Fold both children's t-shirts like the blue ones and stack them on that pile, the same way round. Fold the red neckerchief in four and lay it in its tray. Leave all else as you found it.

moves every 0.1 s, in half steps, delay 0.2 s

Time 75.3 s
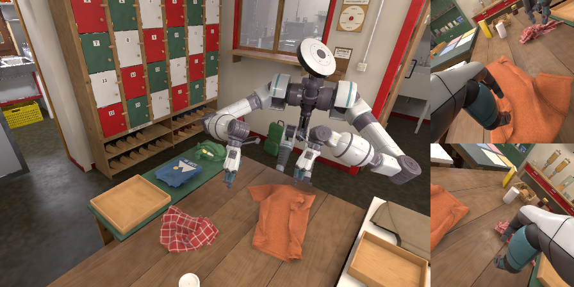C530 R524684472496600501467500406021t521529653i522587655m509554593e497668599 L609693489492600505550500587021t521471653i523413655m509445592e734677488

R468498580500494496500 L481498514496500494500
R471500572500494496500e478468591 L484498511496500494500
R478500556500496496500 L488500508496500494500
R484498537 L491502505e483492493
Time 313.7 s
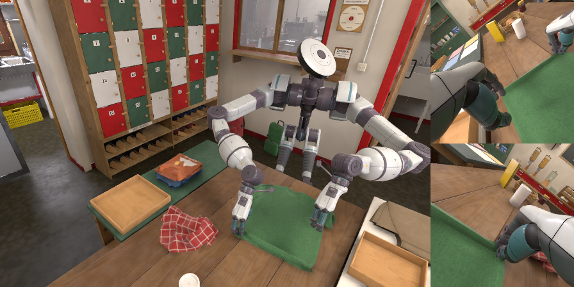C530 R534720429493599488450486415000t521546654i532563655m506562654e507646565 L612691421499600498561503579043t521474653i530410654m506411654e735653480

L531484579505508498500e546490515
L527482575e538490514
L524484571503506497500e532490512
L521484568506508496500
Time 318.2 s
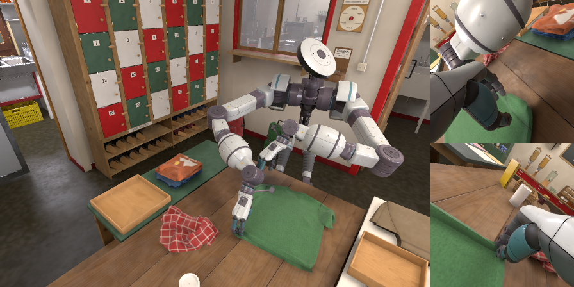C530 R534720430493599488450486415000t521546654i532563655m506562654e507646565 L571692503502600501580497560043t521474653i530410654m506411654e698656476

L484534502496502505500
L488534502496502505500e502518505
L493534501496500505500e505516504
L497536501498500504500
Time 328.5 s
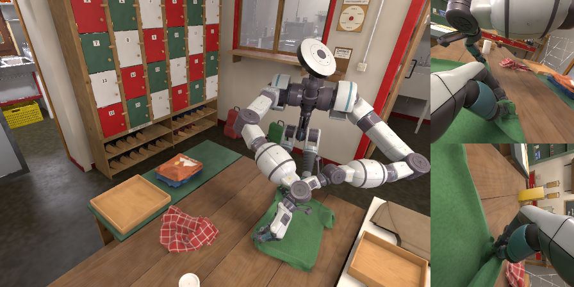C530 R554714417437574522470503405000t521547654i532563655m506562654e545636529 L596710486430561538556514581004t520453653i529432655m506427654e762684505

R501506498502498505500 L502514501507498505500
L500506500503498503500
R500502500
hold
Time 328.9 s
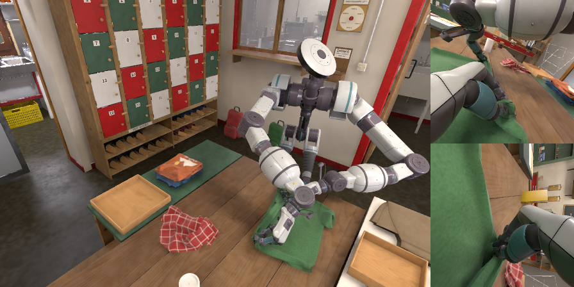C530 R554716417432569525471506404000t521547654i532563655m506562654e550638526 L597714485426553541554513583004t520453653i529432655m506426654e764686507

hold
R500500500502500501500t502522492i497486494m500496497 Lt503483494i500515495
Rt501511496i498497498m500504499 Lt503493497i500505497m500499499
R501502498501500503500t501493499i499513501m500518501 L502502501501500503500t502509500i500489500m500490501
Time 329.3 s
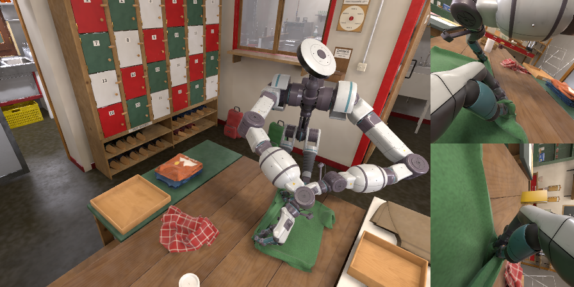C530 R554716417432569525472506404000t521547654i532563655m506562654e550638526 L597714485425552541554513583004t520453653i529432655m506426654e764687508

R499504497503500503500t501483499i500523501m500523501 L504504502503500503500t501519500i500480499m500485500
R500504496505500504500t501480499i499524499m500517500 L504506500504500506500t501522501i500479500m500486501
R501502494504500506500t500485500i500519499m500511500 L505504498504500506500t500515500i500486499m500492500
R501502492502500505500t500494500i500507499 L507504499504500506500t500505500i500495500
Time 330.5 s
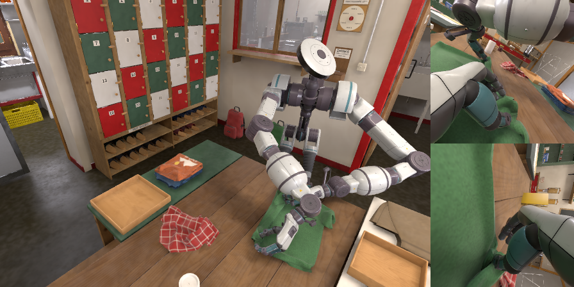C530 R555717413426560529471510405041t521527653i530588655m506588655e560641522 L601716485420542543553513584043t521473653i530411654m505411654e768683509

R504502495502500501500 L505500498501500503500
R501500498 L502500501
hold
hold
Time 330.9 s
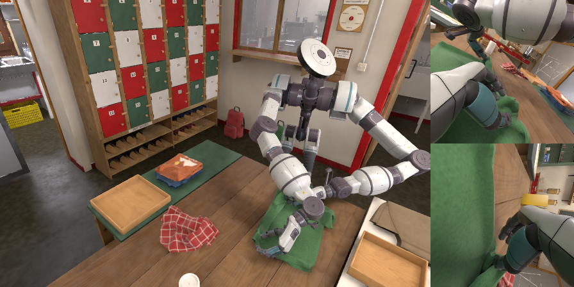C530 R556717411424558530470510405041t521527653i530588655m506588655e565641520 L603715484419540544552513584043t521473653i530411654m505411654e769680508

hold
R501498498 L501500498
R509496495 L507496494
R518494488 L518492488
R532488481 L535486480
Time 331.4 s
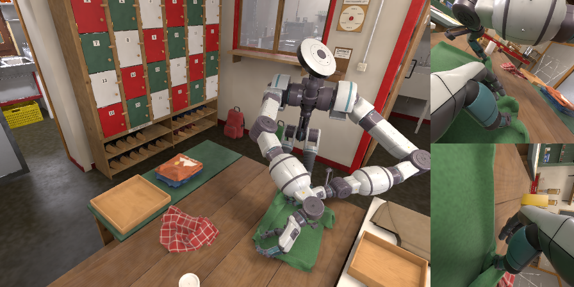C530 R556717411424558530470510405041t521527653i530588655m506588655e565641520 L603715484419540544552513584043t521473653i530411654m505411654e769680508

R543482475e543516490 L547480472
R546476474498498495500e531520494 L551474472495502491500
R543474477496498485500e512518498 L547472477489502480500
R535468480494500478500e499510502 L540468482483504473500
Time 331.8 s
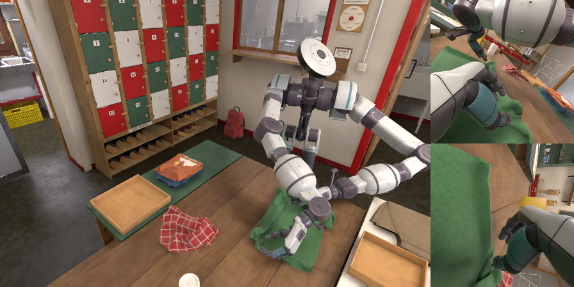C530 R561715408425558530470511405041t521527653i530588655m506588655e572643518 L608713481419540543552514584042t521473653i530411654m505411654e773667504

R531466483495500472500e490502502 L538472488483504469500e516404489
R531466483496498470500 L536470487481504468500e512412492
R529466484493498471500 L533472488481504468500
R528470486493500471500 L532472492481506468500
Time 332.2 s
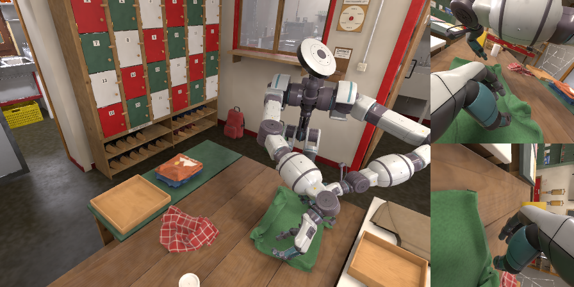C530 R571708403434570528472512405041t521527653i530588655m506588655e573645518 L619707476428557540556513582042t521473653i530411654m505411654e778648502

R527474488494500469500 L529474493481504468500
R527478488494498469500 L529476493481504468500
R527482488493498471500 L529476493482504471500
R527488488493496471500 L533474490482504471500
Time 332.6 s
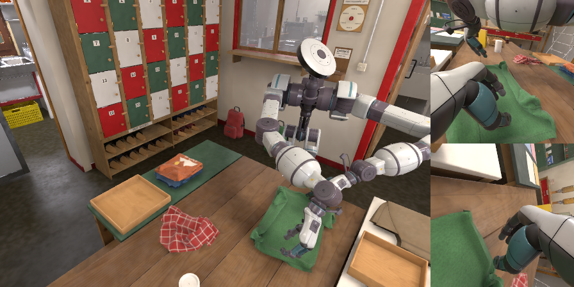C530 R578703400451584524476514404041t521527653i530588655m506588655e570643519 L627703473444576532560511579042t521473653i530411654m505411654e781635502

R531494489490492472500 L537476490481504468500e506460502
R531496489488490473500e464506513 L542476488481504468500
R530496491486490472500e459502515 L542476488481504468500
R530494491486488472500 L545476487483504469500
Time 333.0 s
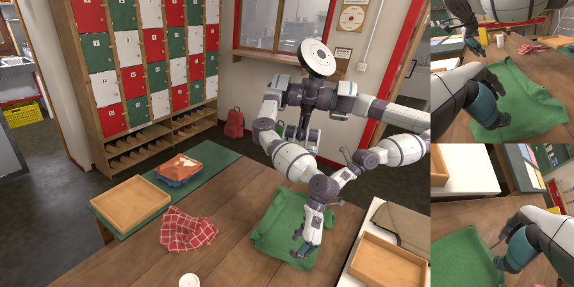C530 R585700397469593518482513402041t521527653i530588655m506588655e565643521 L635698471462590522564508577042t521473653i530411654m505411654e782629503

R530498491488488473500 L549478486483504469500
R530500491489490476500 L548478486482504471500
R527500494488492477500 L542482488483504473500
R521502496491492481500 L534486491487502479500
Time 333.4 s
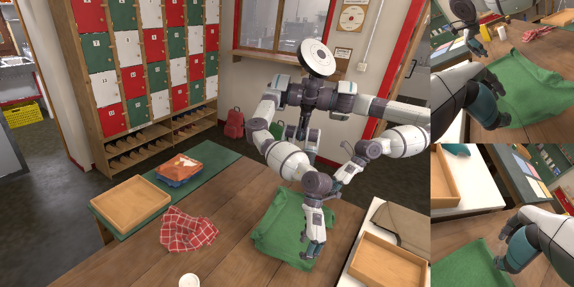C530 R592699395486599507492506400040t521527653i530588655m506588655e558645524 L645694468484598510567503574042t521473653i530411654m505411654e784623505

R511500496494494489500 L523490492491500485500
R505500498496498494500 L513494495495500491500
R504502500
hold
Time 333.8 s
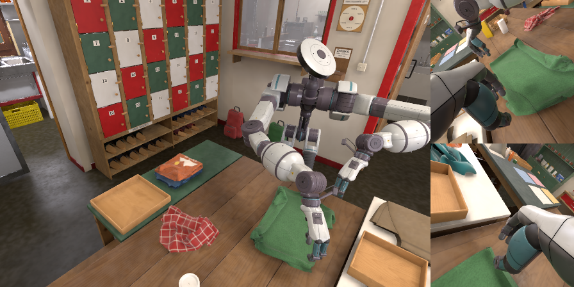C530 R597699393498600501498501400040t521527653i530588655m506588655e555649526 L653691466497600501568501573042t521473653i530411654m505411654e785621506

hold
hold
R493498506t500497500i500504500m500504500 L490500502t500504500i500496500m500496500
R484494511500502500500t500493500i500507500m500507500 L480500507t500506500i500494500m500493500
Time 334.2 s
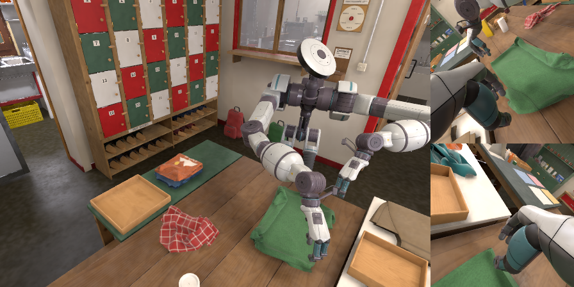C530 R598699393499600500498500400040t521527653i530588655m506588655e554650526 L654690465500600500568500573042t521473653i530411654m505411654e785620506

R472490520502506501500t500490500i500510500m500510500 L460502511501500503500
R459488530503508503500t500489500i500511500m500511500 L442502514e454490461
R448486539503510503500t500491500m500508500 L427500517503498503500e441488451
R442486545503512503500e443492530 L419500522503498503500e433488449
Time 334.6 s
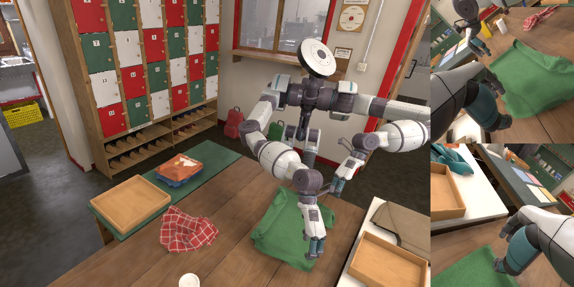C530 R594698396499600500495500400056t521520653i530596655m506597655e551650528 L648691467499600501568500573054t521479653i530405654m505405654e782620503

R438490547503514503500e442492534 L417504525503498503500e428494449
R440490548503514503500e447492532 L417502525502498505500e427494453
R442494549505512504500e450494535 L419504526502498505500e425498457
R443496547505512504500e452492536 L419504526502498505500e424502459
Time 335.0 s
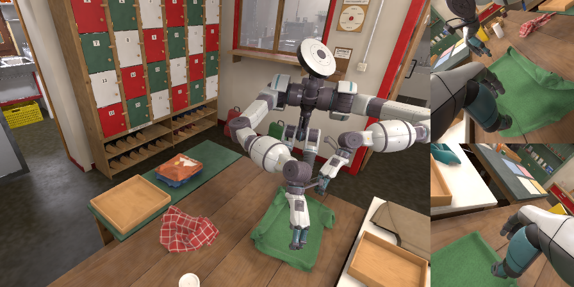C530 R581695406496600501486501401069t521513653i530602655m506603655e539649534 L631691471497600503567500574055t521479653i530405654m505404654e768618493

R443498547504512506500 L419504526502498505500e423502462
R442502549504512506500 L418506528502500505500e419504465
R440502553504512506500 L415506531502500505500e417506466
R439508556504512506500 L414510533504500506500e415514470
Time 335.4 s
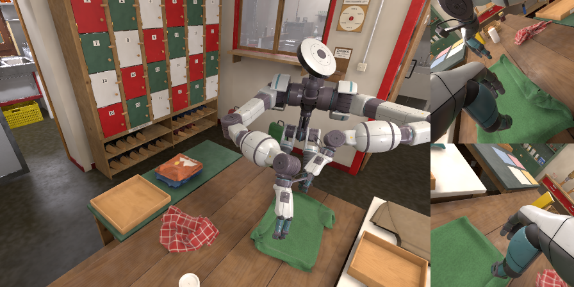C530 R571695415493600504478502402069t521513653i530602655m506603655e528647542 L616692476494600504566501575055t521479653i530405654m505404654e751618484

R441508555504510506500 L414512533503500508500e420518474
R443510552503510508500 L419516532503500508500e420520479
R449522548506510507500 L425524533504500506500e425526481
R454522537504510506500 L433526530504500506500e432528486
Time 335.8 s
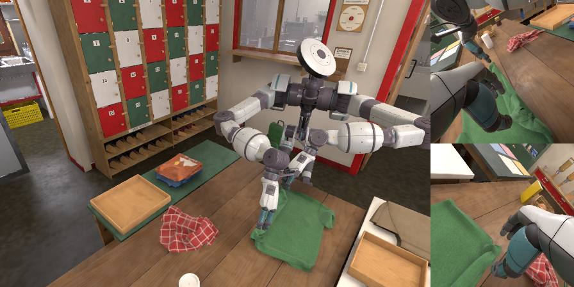C530 R556696428489599506469503405069t521513653i530602655m506603655e518647552 L596694484489599507566502575055t521479653i530405654m505404654e734620478

R461536531 L442540527502500505500e439534489
R466548524 L452550525e449538491
R472560519 L465560522e457544494
R477560514 L473560517e464544498
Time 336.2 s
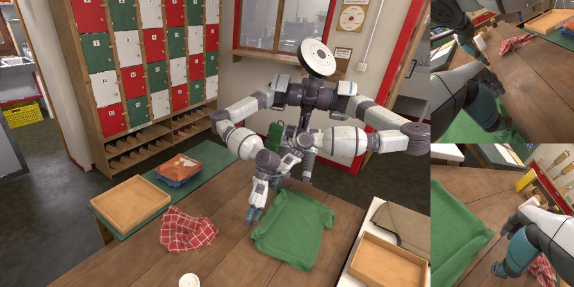C530 R547702435486599509464503407069t521513653i530602655m506603655e512649559 L582701490486599510566502575055t521479653i530405654m505404654e719625474

R486546507 L484548513e477534499
R492528503 L491532507e485520500
R497514501 L498516504e496512500
hold
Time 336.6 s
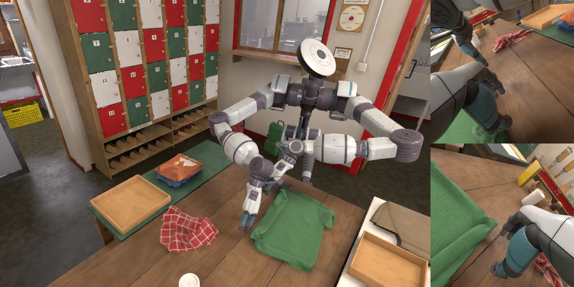C530 R542712438486599509464503407069t521513653i530602655m506603655e510654563 L577711493486599510566502575055t521479653i530405654m505404654e710633473

hold
hold
R503502499 L503500497
R508502497 L509504495
R514504493 L518508488
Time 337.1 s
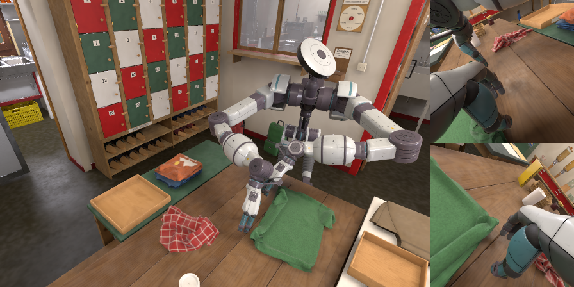C530 R542714438486599509464503407069t521513653i530602655m506603655e510655563 L577713494486599509566503575055t521479653i530405654m505404654e710635473

R520506489 L525510482
R526508485499502502500 L531508479499498502500
R529508482 L536508476e541498505
R529508482 L539508475
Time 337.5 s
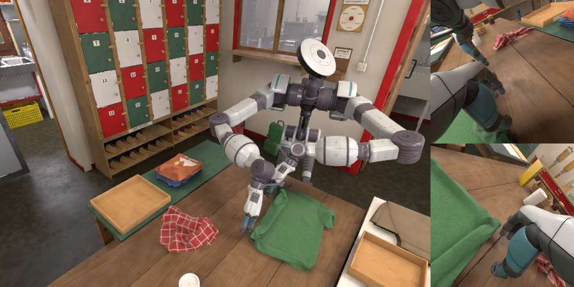C530 R545715437486599509464503407069t521513653i530602655m506603655e512655562 L580715492486599509566503575055t521479653i530405654m505404654e714636474

R529506482 L540506474
R528504481 L539506475
R528502480 L539504475e544492508
R530502480 L541504476e542490509
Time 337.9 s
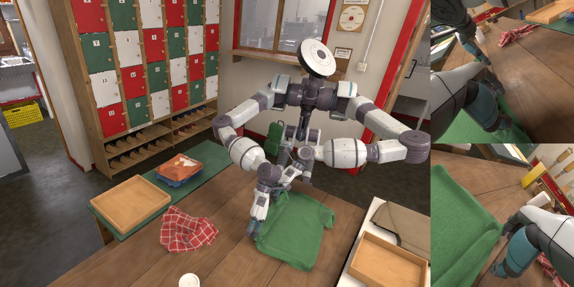C530 R550716433485599509463503407069t521513653i530602655m506603655e516657557 L587716487485598509565504576055t521479653i530405654m505404654e723636475

R528502480 L540504478
R528504480 L542506479
R528504480 L540504478
R529506478 L540504478e538492512
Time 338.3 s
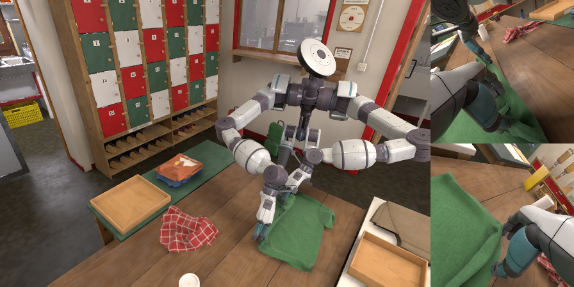C530 R556717429485599509463503407069t521513653i530602655m506603655e521658552 L595717482485598509565504576055t521479653i530405654m505404654e732635477

R527506479 L543506477
R529504478e526496476 L542506479
R527504479e524492475 L544506480
R527502477e526496476 L543502481
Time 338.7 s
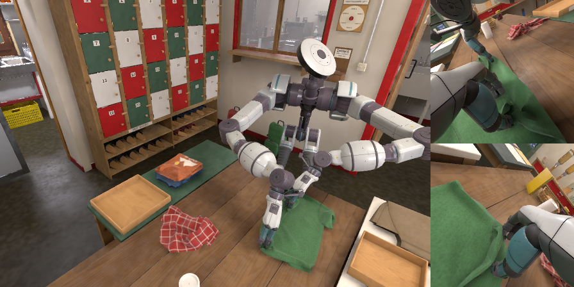C530 R563718424485599509463503407069t521513653i530602655m506603655e526658547 L605718477485598509565504576055t521479653i530405654m505404654e742634480

R525504478 L543502481
R526502481i500501500 L538502484
R520502485 L532502486
R516502487 L522502490
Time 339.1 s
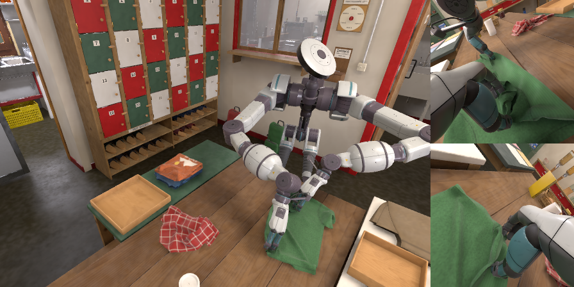C530 R569719419485598509463503407069t521513653i530602655m506603655e532658542 L614719473485598509565504576055t521479653i530405654m505404654e751633483

R508502492 L514500493
hold
R501500498 L503500499
Rm500501500
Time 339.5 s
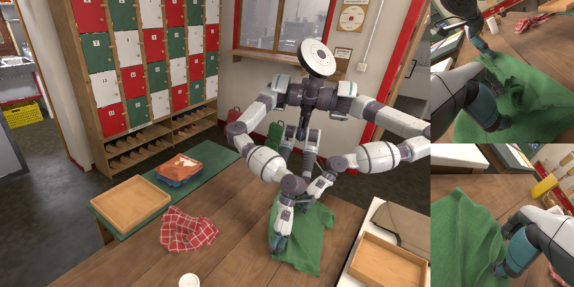C530 R572719417485598509463503407070t521513653i530603655m506603655e535658540 L619719471485598509565504576055t521479653i530405654m505404654e756633486

hold
Ri500501499
Rt500502501i500500499m500499500 Lt500497500i500501500m500501500
R498494499t500506500i500496500m500495500 L498494499t500494500i500504500m500504500
R496486500t500509500i500492501m500492500 L498484499t500494500i500505500m500505500e496484498
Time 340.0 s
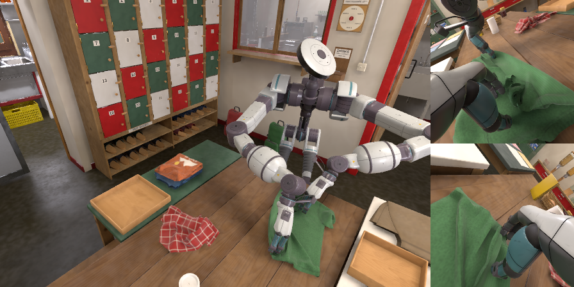C530 R572719417485599509463503407070t521513653i530603655m506603655e535658539 L620719470485598509565503576055t521479653i530405654m505404654e756633486

R492472503t500511500i500489501m500489500 L500466500t500495500i500505500m500505500
R489460506t500510500i500489500m500489500 L499450502t500501500i500501500m500501500
R486450512501500498500t501504499i500497499m500498499 L502440501499500497500t500497500i500502500m500501500
R486446518500500496500t500498500i500498500m500499500e471474516 L504438500498500495500t500501500i500501500e502458501
